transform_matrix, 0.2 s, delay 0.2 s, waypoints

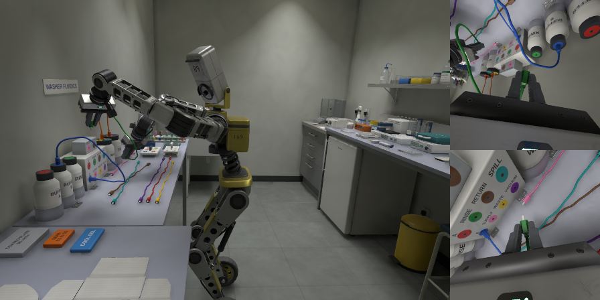R 490 80 118, 53 -15 -84, -56 -80 -21, 16. L 523 357 326, 47 -45 -76, 75 65 8, 16. Base. Camera 63 1418 489, -5 -97 -24, -100 4 3
right matrix: 0.639 -0.562 0.526 0.490 -0.583 -0.799 -0.146 0.080 0.502 -0.214 -0.838 0.118; gripper: 0.016
left matrix: -0.463 0.754 0.466 0.523 0.610 0.653 -0.449 0.357 -0.643 0.076 -0.762 0.326; gripper: 0.016
base: 0.000 0.000 0.000

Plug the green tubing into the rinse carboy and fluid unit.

right matrix: 0.735 -0.366 0.570 0.513 -0.455 -0.891 0.014 0.113 0.503 -0.270 -0.821 0.120; gripper: 0.000
left matrix: -0.416 0.694 0.587 0.589 0.408 0.720 -0.562 0.324 -0.812 0.006 -0.583 0.331; gripper: 0.000
